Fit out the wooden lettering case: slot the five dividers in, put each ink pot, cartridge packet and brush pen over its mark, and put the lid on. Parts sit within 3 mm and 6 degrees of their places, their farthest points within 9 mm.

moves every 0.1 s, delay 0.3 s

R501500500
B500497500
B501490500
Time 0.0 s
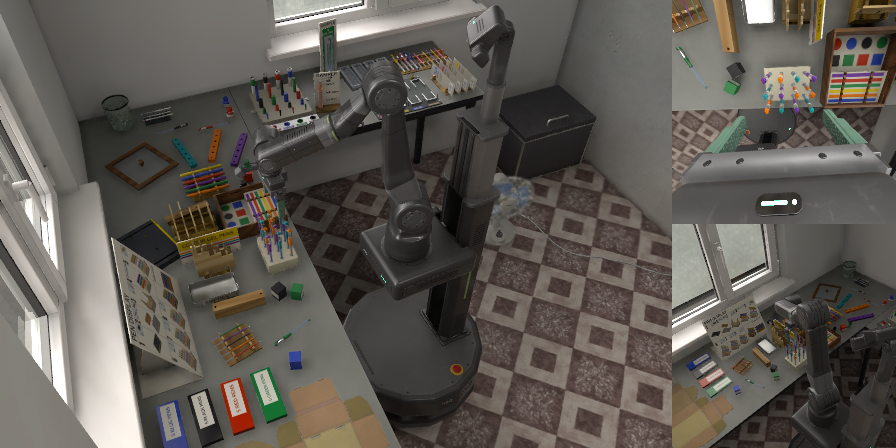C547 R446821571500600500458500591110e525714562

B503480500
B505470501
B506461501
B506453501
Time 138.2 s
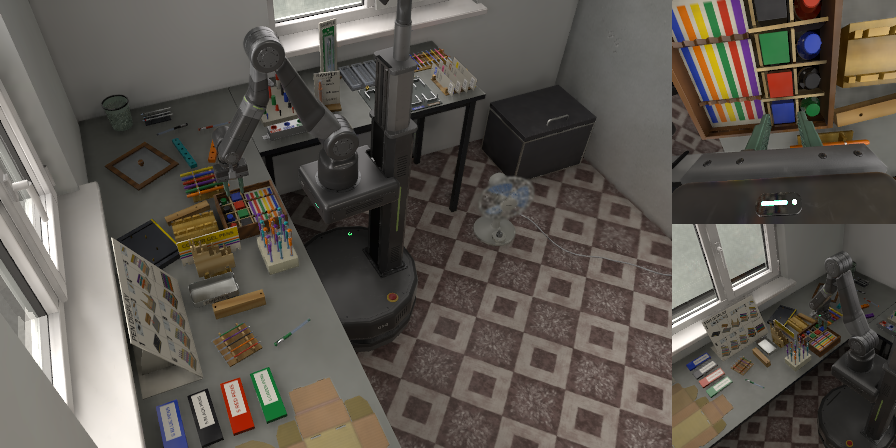C547 R402866634500600500404500471038e445725632

R486498515501518500497
R486498515500518500500
R486498515500519500497
R485499515500519500500
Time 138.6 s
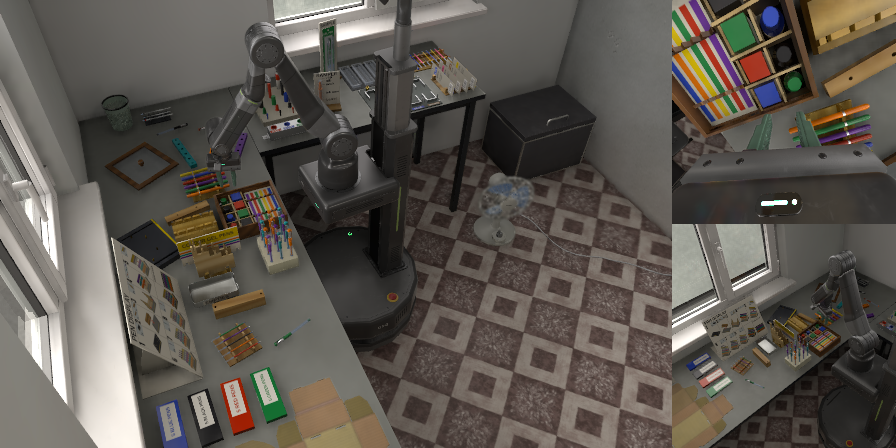C547 R395863641500600500400500499031e442725636

R485500515500518501497
R486500515500518501500
R486499516500519500497
R486499515500519500500
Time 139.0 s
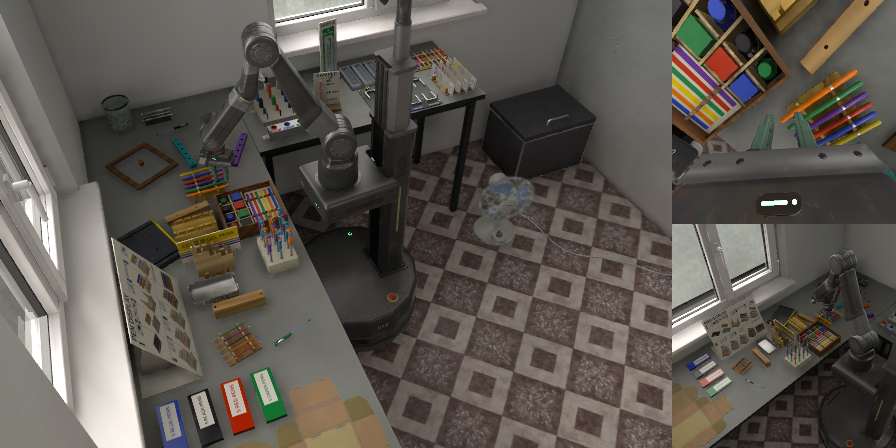C547 R388863647500600500403501526025e438727640

R486499515500518500497
R485499515501518500500
R486500515501519500497
R486501515500519501500
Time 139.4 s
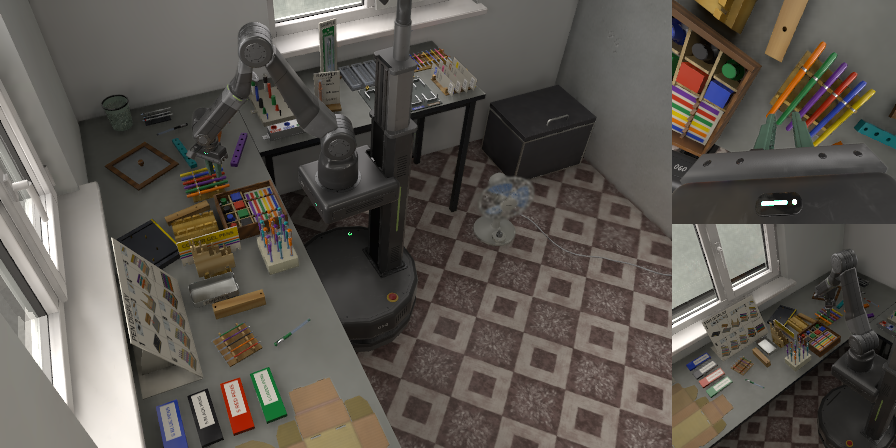C547 R382863654500600500414500552019e435729643

R486501515500518501500
R486502515500518500500
R486503515500519500500
R486504514500518500500
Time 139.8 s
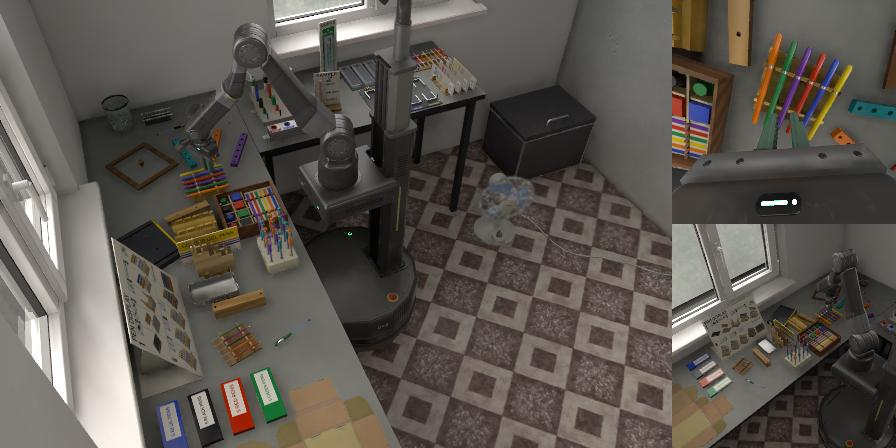C547 R375863660500600500432500573017e431732647

R488506513500516500497
R491510510500512500497
R494513507500508501497
R498510503500504501497
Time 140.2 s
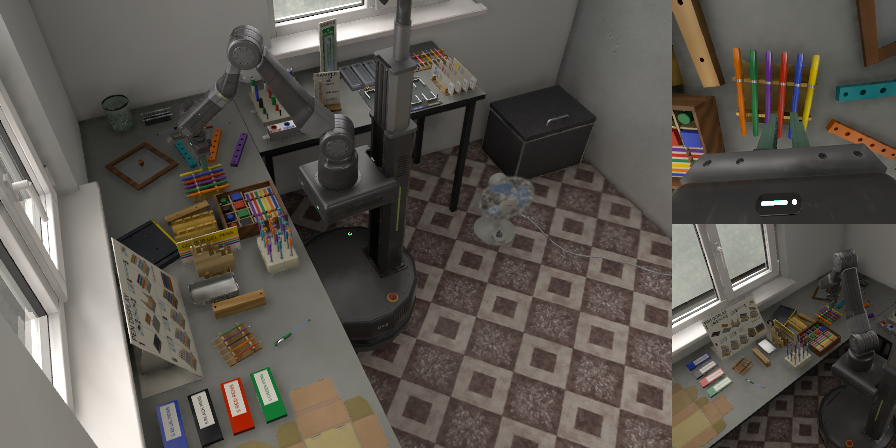C547 R369865667500600500454500589017e425736650

R501506500501501500497
R501502499
R501500499500500500500
R501499500
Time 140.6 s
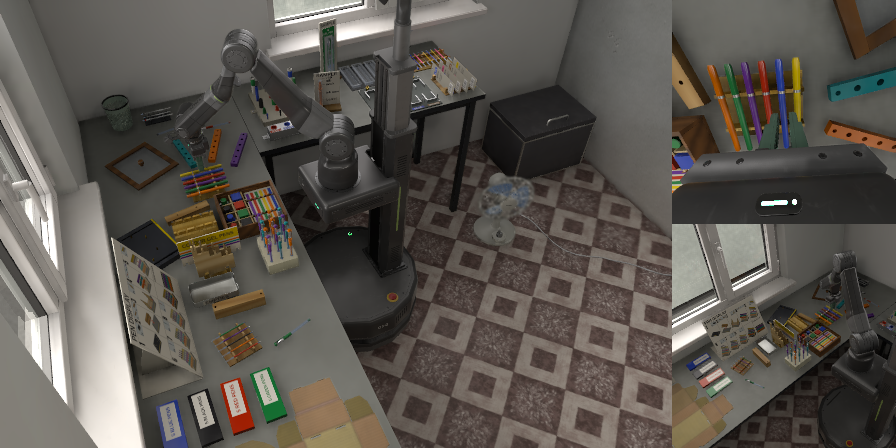C547 R367870669500600500464500593014e422739651

hold
hold
hold
R501504499
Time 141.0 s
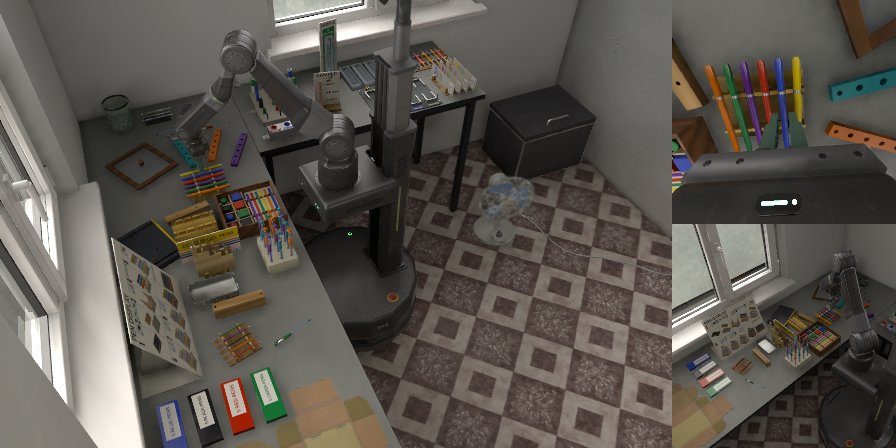C547 R367870669500600500464500593014e422739651

R501509499
R501513500
R501513500
R501510500
R501506499
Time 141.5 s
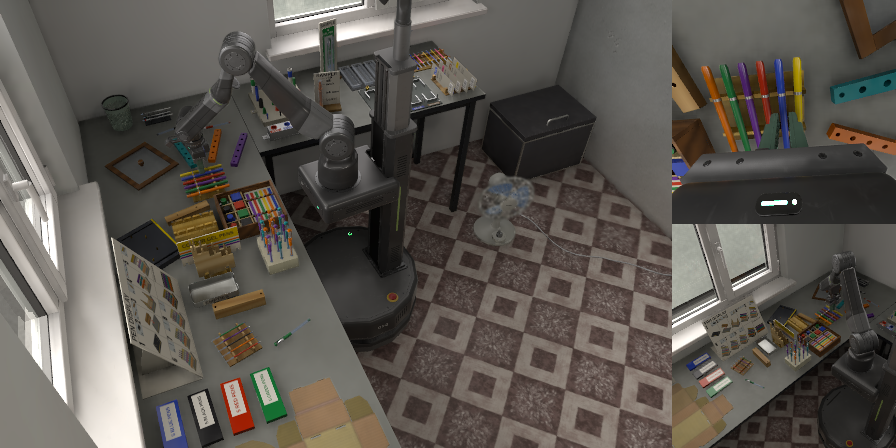C547 R366874669500600500464500593014e419741651

hold
R501500500
R501499500500500501496
hold
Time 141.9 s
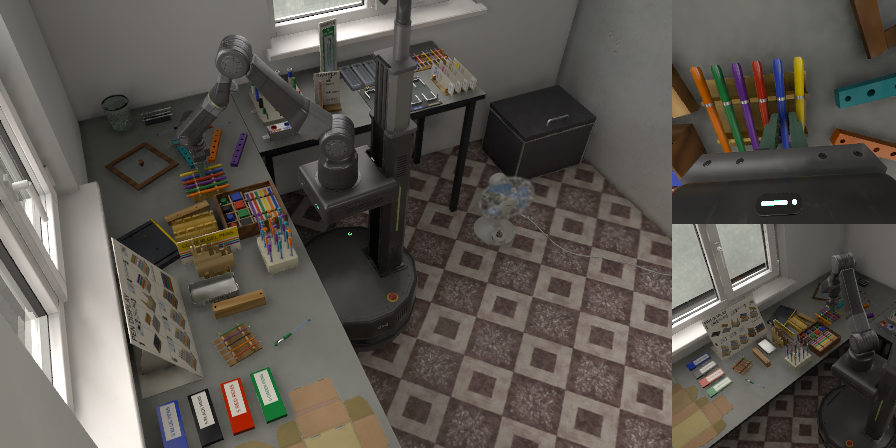C547 R366877669500600500464500593014e417743651

R501499500500500500496
hold
R501499500500500500497
R501500500500500500497
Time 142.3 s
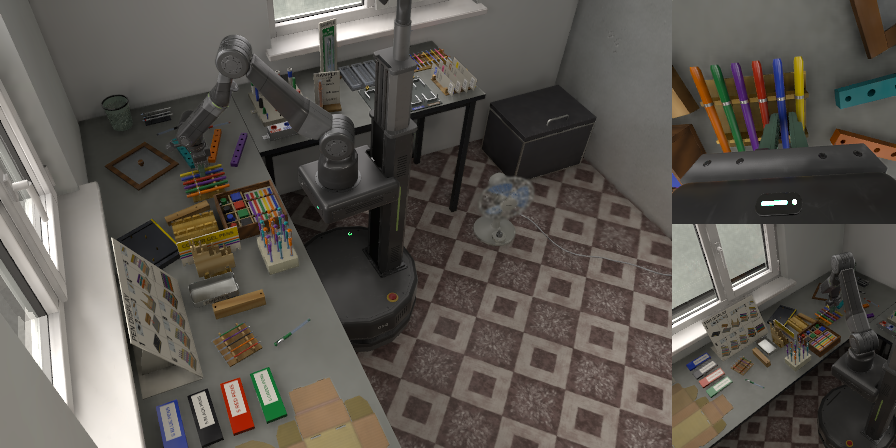C547 R367877669500600500464500593012e418743651

hold
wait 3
R501491500
R503481499501502501500
R511473494504507501500
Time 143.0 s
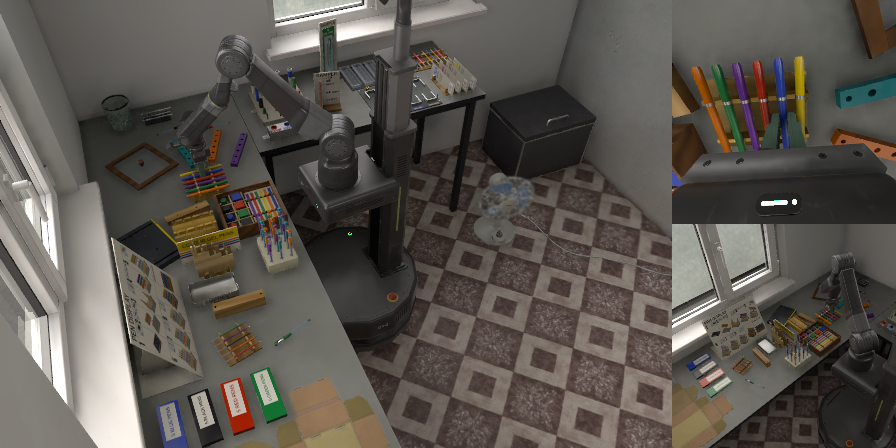C547 R367877669500600499464501593010e418743651

R520471488506512502500
R526476485507515502500
R528484484508517502500
R527491484508517501500
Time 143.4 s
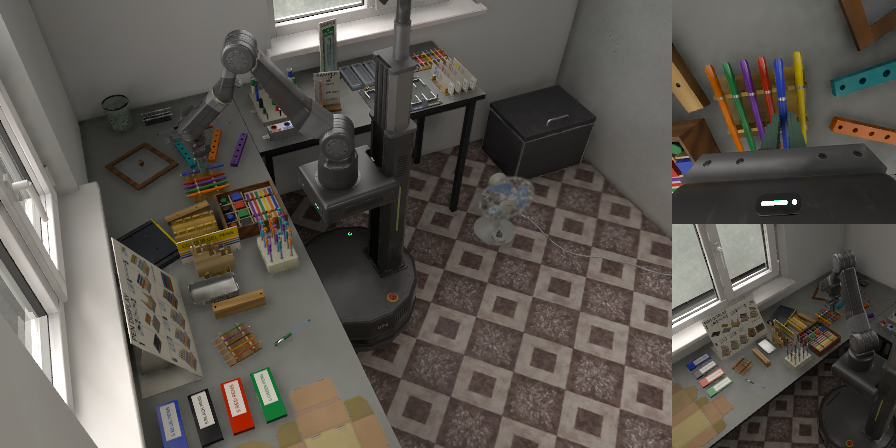C547 R371867667499600504473495596010e426735648

R527494484508517501500
R528495484508518500500
R528496484508518499500
R528497484508517499500
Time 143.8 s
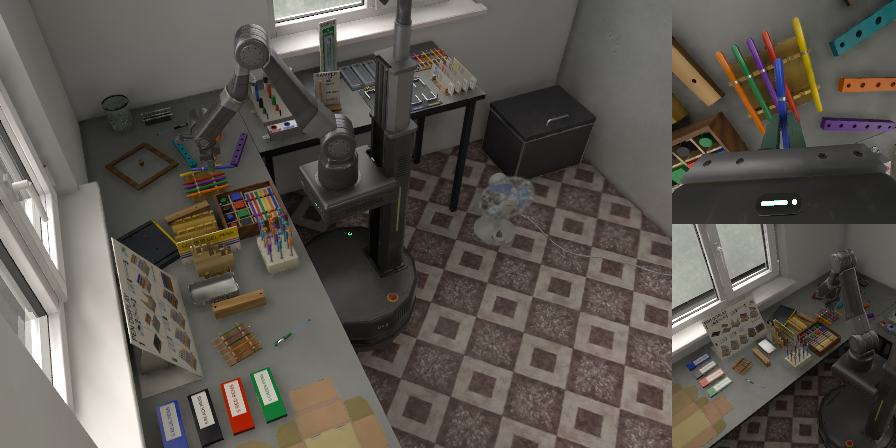C547 R382862660499599517497483599010e435729641

R528498484508517499500
R528498484508518498500
R527497484507518497500
R528497484507517497500
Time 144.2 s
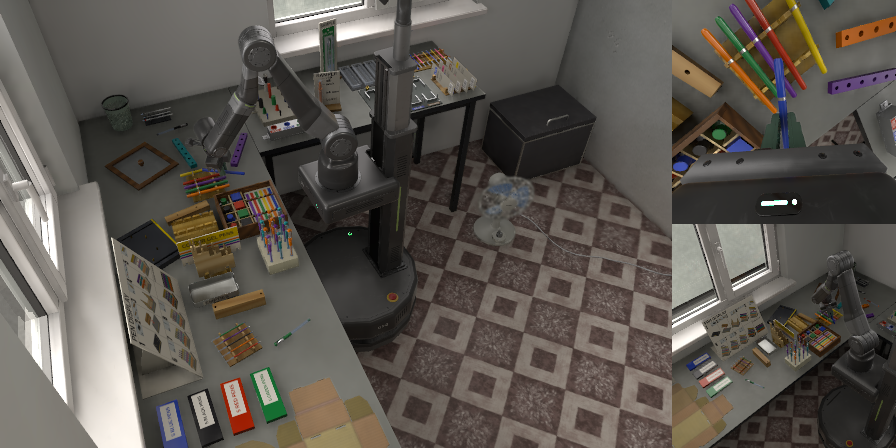C547 R394861653506596528522471593010e439727634

R528498485507517496500
R528498484507517496500
R527498484507517496500
R527497484506517495500
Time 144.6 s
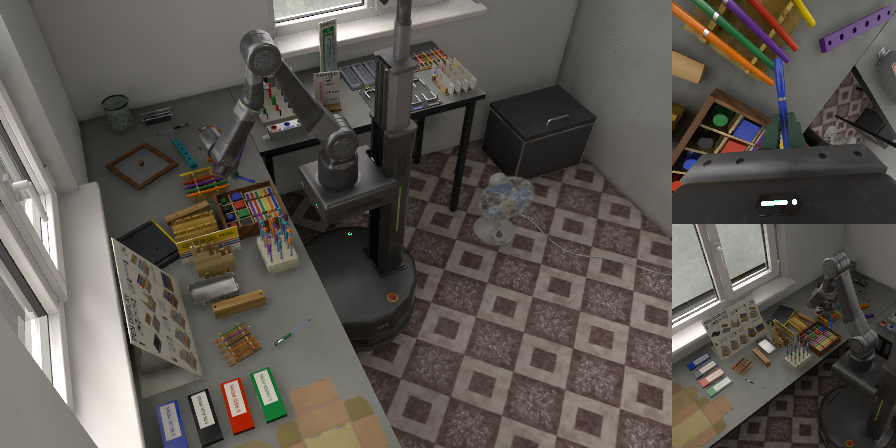C547 R405860646519592535543460581010e441727628

R527497485506518494500
R527498485505518494500
R528499485505517494500
R528499485505517494500
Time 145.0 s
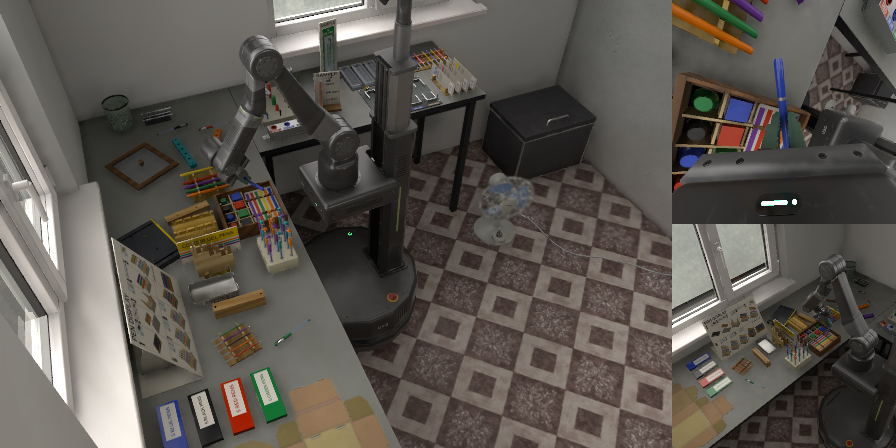C547 R417859639534586537559449563010e442729622

R528500484504517493500
R527502485504517493500
R524505486503516493500
R519510489502512495500
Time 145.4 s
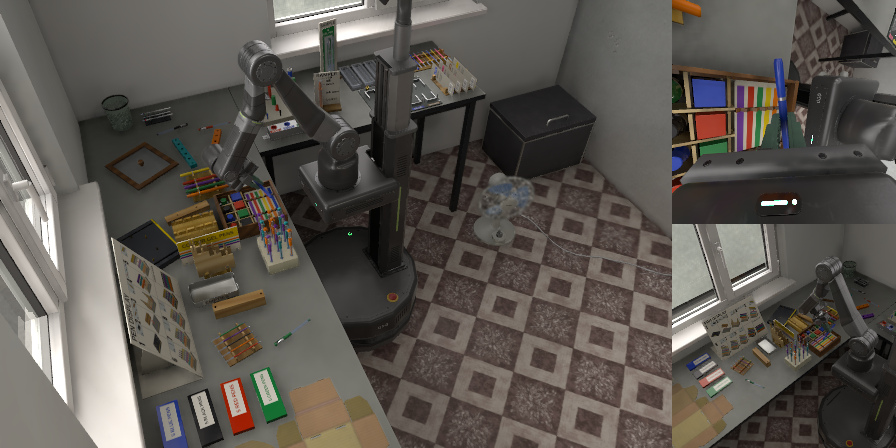C547 R428859632551580533567440543010e441730618

R512513494501508497500
R506511497
R502507499500501499500
R501503500
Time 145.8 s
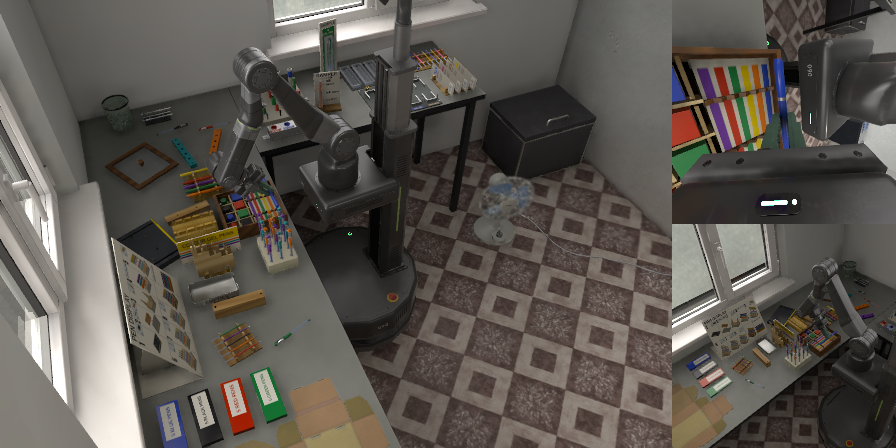C547 R436863627562574525569433528010e436734615

R501501501
hold
hold
R500506501
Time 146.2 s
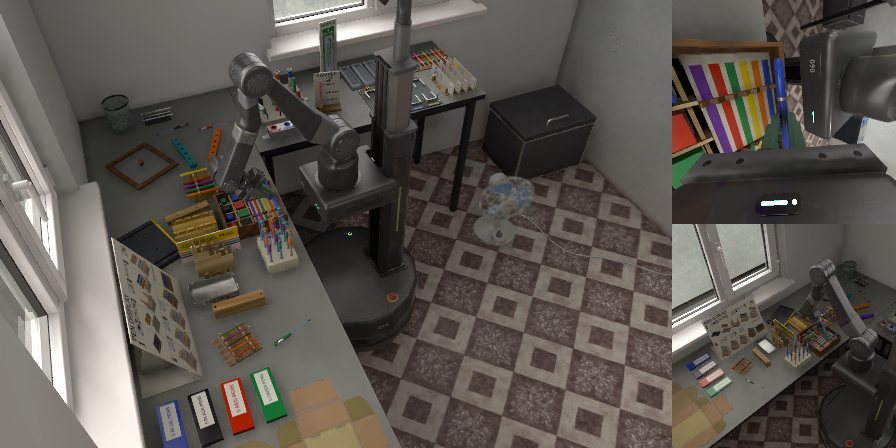C547 R437865627563574525569432527010e435736614

R500513501
R500514501
R501510501500500500505
R501505500
hold
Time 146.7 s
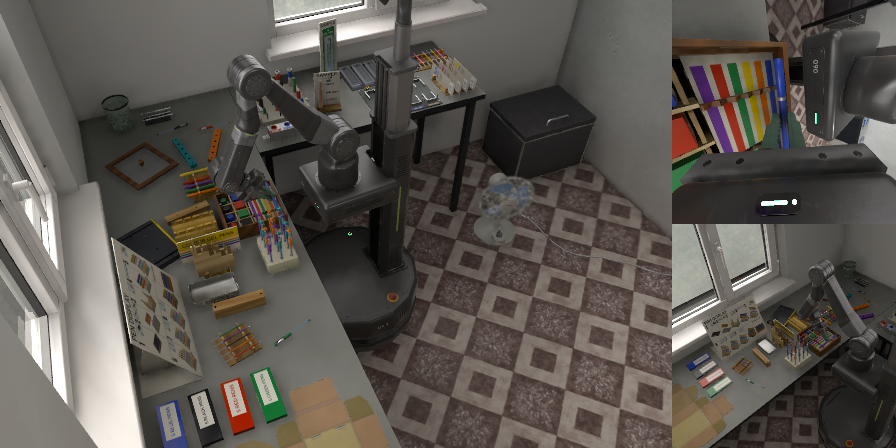C547 R436869627563574525569432527010e431739612

hold
hold
hold
R500491501
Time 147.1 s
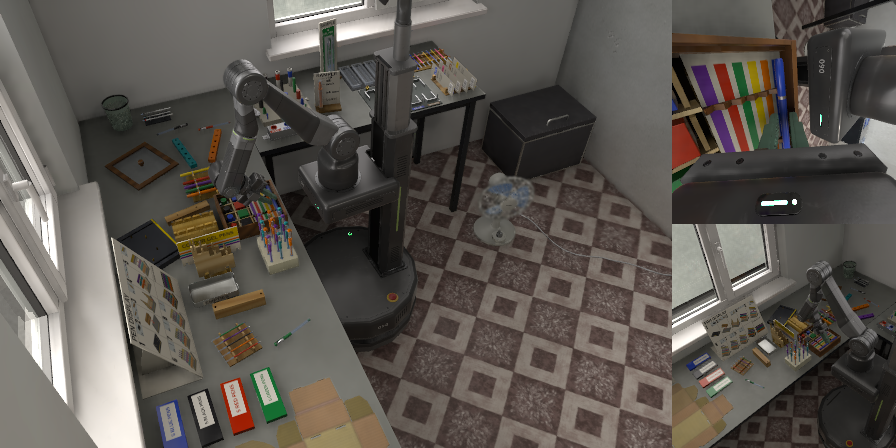C547 R437871627563574525569432527015e430740612

R498483502499498501500
R491482504498492504500
R483486506497486506500
R478491507497484507500
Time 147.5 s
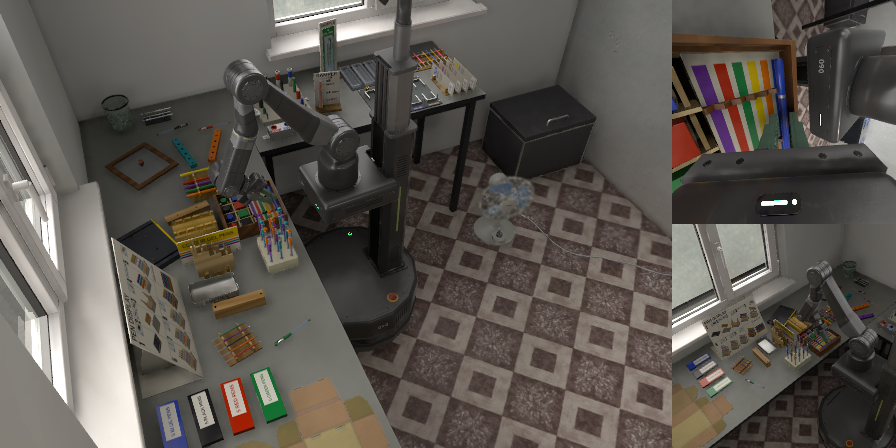C547 R436869627563574525569432527015e433737613

R477495507496483507500
R477497507495483507500
R478497507495483506500
R478498508495483506500
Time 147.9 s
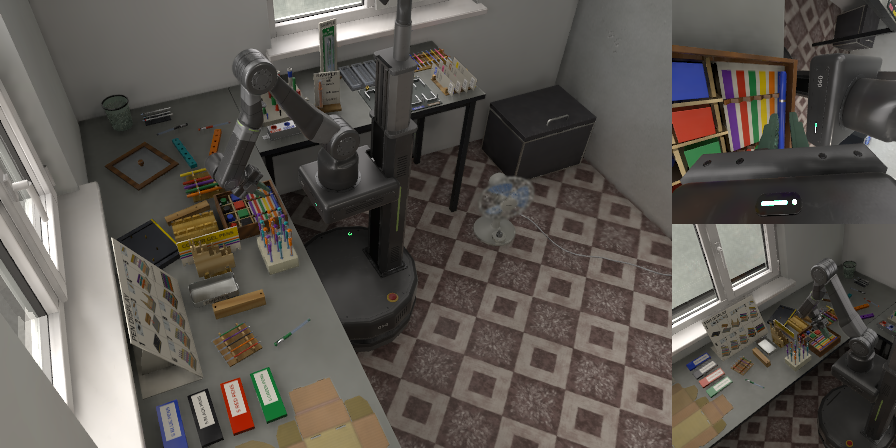C547 R429863630550580533567440543015e439733615

R478499508494483506500
R478499507494483506500
R478499507494483505500
R477499507493482504500
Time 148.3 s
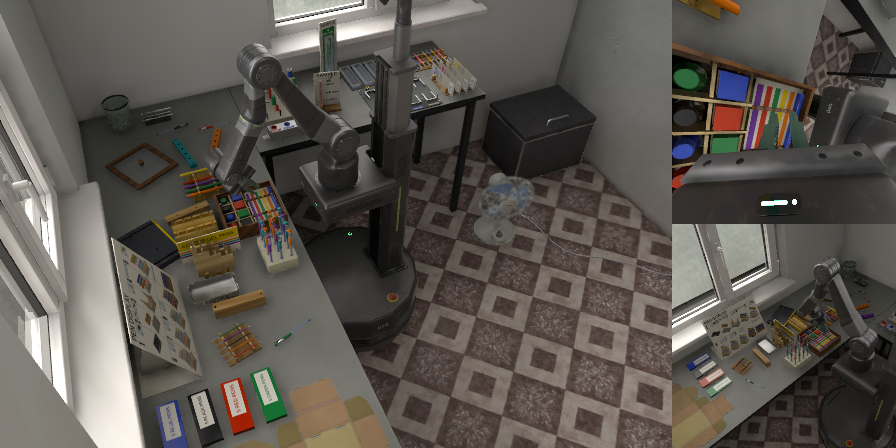C547 R419863633534586537558450564015e441730618

R477499508493483504500
R478500508493483504500
R478500507493483504500
R478499507492483503500
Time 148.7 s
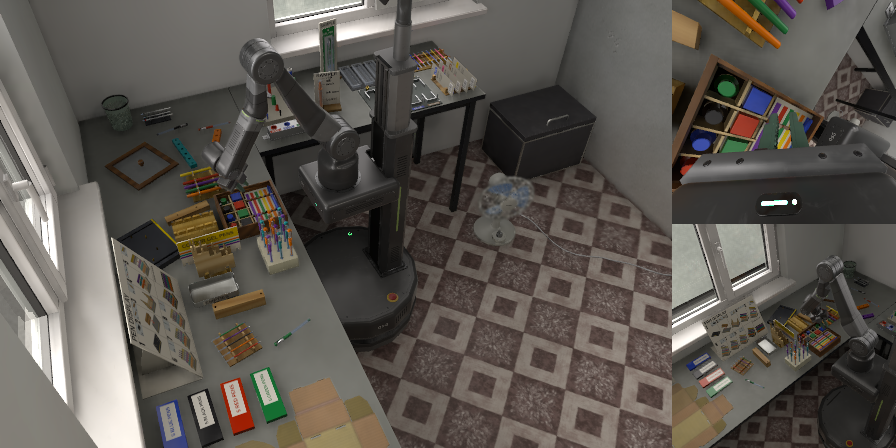C547 R409862636519592535542461582015e442728622

R478499507492483502500
R477500507492483502500
R477500507492483501500
R478500508492483501500
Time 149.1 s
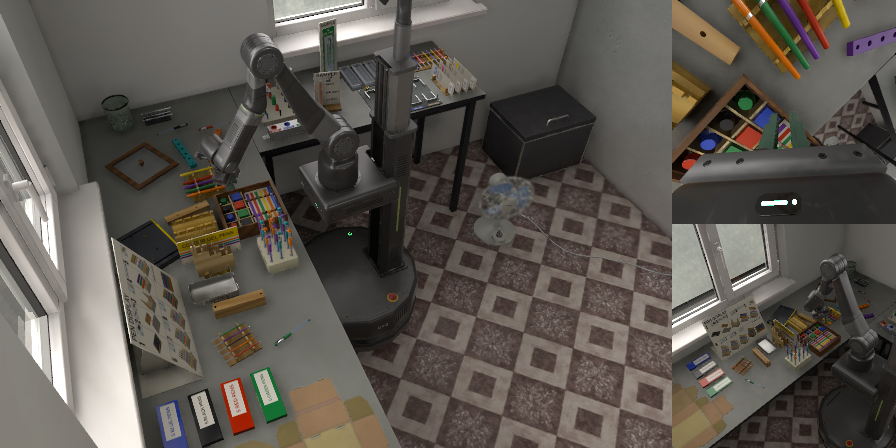C547 R399862639507596527521472594015e442727627

R478501507492483500500
R478502507492483499500
R477503507492483499500
R478504507493483499500
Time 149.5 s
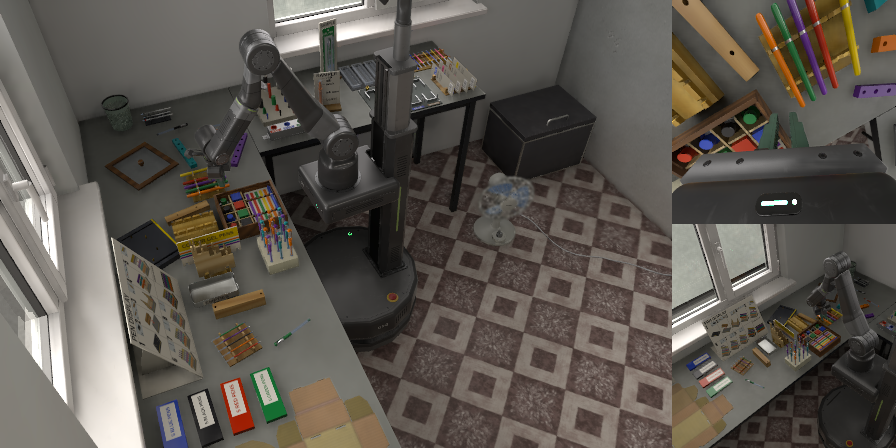C547 R389863642500599516497484599015e439728632

R480507506493484499500
R486511504495488499500
R491513503497493499500
R496510501
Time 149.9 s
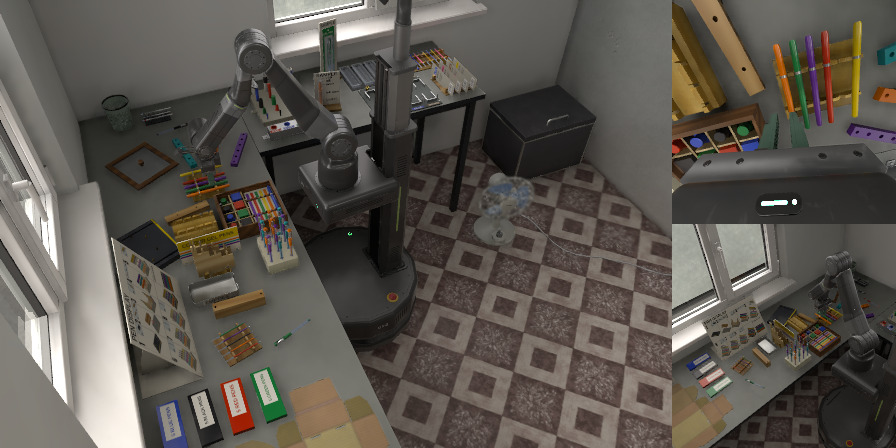C547 R379865645499600504472495596015e432732637

R500506501499499500500
R501502500
hold
hold
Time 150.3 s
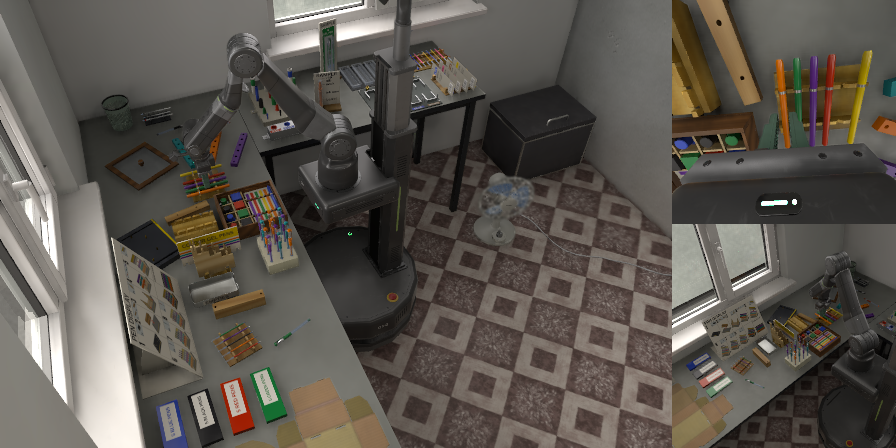C547 R375870646500600500464500593015e427735638

hold
R501504500
R501510500
R501513500
R501512500
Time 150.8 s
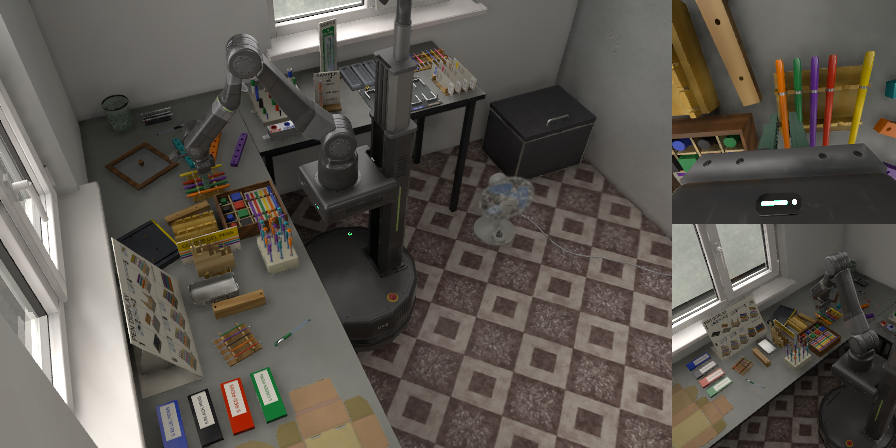C547 R375870646500600500463500593015e427735638

R502510500
R501507500
hold
R501500500
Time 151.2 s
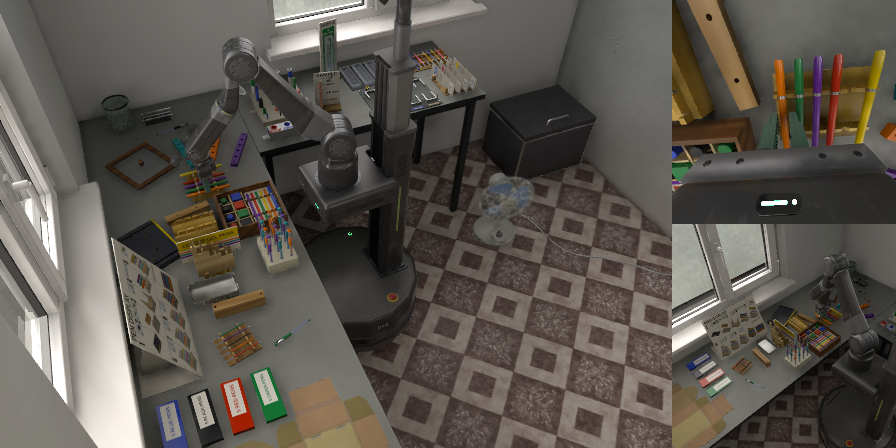C547 R375876646500600500463500593015e423739638

R501499500500500500495
R501499500
hold
R501499500501500500497
hold
